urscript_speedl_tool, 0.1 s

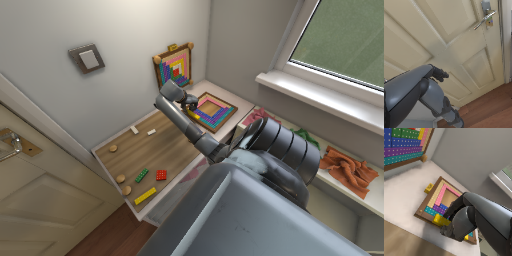R -16 560 583, 1 100 -1, 75 0 66, 18, tips 17 27 124, 25 60 125, 6 63 125, -14 43 56. L -643 404 -155, 0 100 0, 77 0 -64, 96, tips 17 13 122, 29 -106 123, 6 -107 125, -18 -107 121. Base. Head -50 51. Camera 639, 0 78 63, 100 0 0

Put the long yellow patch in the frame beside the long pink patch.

speedl(in_tool([-0.002, 0.245, 0.005, 0.00, 0.00, 0.00]), a=5) # right
rq_move(247) # right
set_thumb([0.000, 0.000, 0.000]) # right
set_index([0.000, 0.000, 0.000]) # right
set_middle([0.000, 0.000, 0.000]) # right
set_ring([0.000, 0.000, 0.000]) # right
speedl(in_tool([0.000, 0.000, 0.000, 0.00, 0.00, 0.00]), a=5) # left
rq_move(0) # left
set_thumb([0.000, 0.000, 0.000]) # left
set_index([0.000, 0.000, 0.000]) # left
set_middle([0.000, 0.000, 0.000]) # left
set_ring([0.000, 0.000, 0.000]) # left
set_base([0.000, 0.000, 0.00])
set_head([0.00, 0.00])
